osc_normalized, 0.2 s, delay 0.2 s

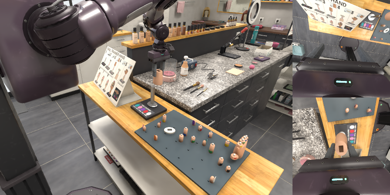R 576 -61 1082, -1 0 -100, -99 12 1, 40. L 444 245 1277, 0 0 -100, 0 -100 0, 110. Base. Camera -84 -621 1437, 62 60 -51, 70 -71 1

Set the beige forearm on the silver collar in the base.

[-0.001, 0.055, -0.025, 0.000, 0.000, 0.000, 0.44, 0.000, 0.000, 0.000, 0.000, 0.000, 0.000, -1.00, 0.000, 0.000, 0.000]
